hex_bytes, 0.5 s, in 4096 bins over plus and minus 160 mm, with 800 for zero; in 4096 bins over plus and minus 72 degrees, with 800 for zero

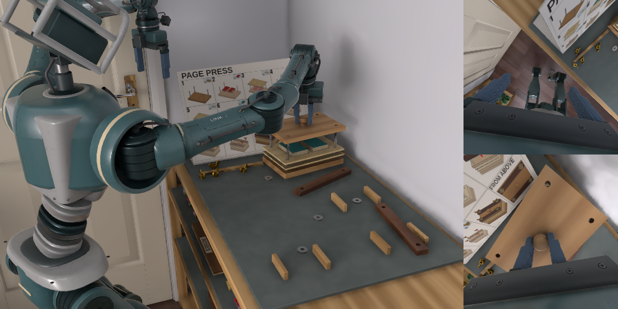R 194 552 1393, 4 98 19, 97 1 -25, 27. L -251 398 1444, 0 100 0, 73 0 -69, 110. Base. Camera 708, -2 43 90, 100 4 0

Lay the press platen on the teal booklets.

7E280D8947E97FE7FBD83800800800800800800000800800800
